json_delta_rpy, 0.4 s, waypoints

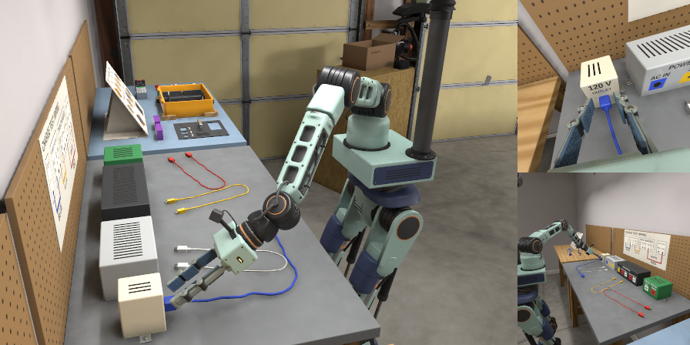R 696 446 933, 82 -1 -58, 0 -100 1, 45. Base. Camera 765 1316 1590, -25 -88 -40, -96 27 0

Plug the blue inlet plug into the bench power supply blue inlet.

{"arm": {"position": {"x": -100.8, "y": -74.0, "z": 50.7}, "rotation": {"roll": -0.2, "pitch": 1.2, "yaw": -25.8}, "grip": 0.29}, "base": {"forward": -0.1, "left": 0.0, "turn_left": 0.0}}
